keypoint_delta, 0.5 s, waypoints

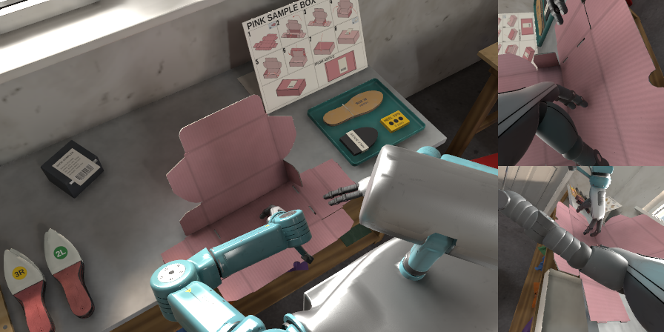R 312 1132 645, -15 99 -1, -99 -16 -6, 96, tips 122 1 31, 27 143 97, 4 153 102. L 30 1114 546, -55 83 -5, -28 -24 -93, 95, tips 15 12 123, 30 -89 128, 4 -106 125. Base. Camera 1931, 0 82 57, 100 0 0

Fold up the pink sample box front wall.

R526526379460510494468474514t500500500i500500500m500500500 L462483561580469406576539386i491483496m500499500 B500500500
